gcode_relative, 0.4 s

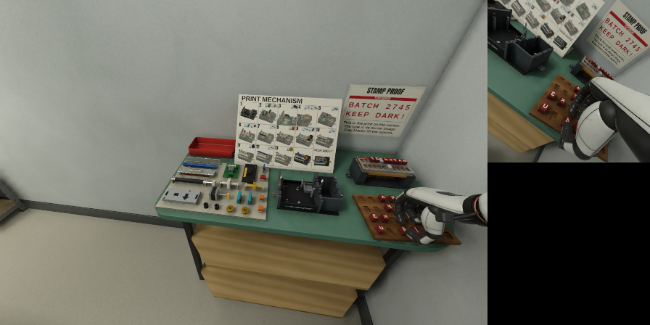R 487 -181 28, 0 0 -100, 98 21 0, 8, tips 24 46 155, 25 88 157, 9 62 105, -14 57 93, -31 56 85. Base. Camera 24 180 535, 77 22 -60, 28 -96 0

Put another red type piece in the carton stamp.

G91 G1 X0.4 Y0.4 Z-2.6 A0.0 B0.0 C0.0 S5.4
M100 (thumb) 0.4 3.2 0.0
M100 (index) 0.9 -3.0 0.3
